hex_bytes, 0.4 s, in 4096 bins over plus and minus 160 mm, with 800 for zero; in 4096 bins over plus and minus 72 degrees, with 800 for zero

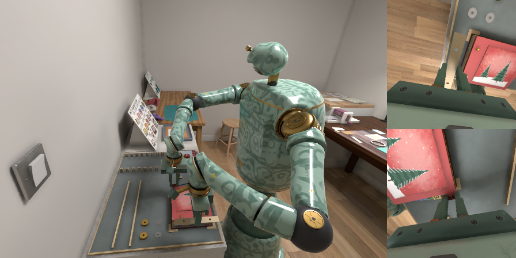R -59 600 698, 0 100 0, -99 0 -12, 18. L 39 550 470, 1 100 0, -13 1 99, 23. Base. Camera 1462, 2 42 91, 100 -5 0

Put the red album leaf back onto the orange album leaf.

8067FD852800800800FFF800800800800800800FFC800800800
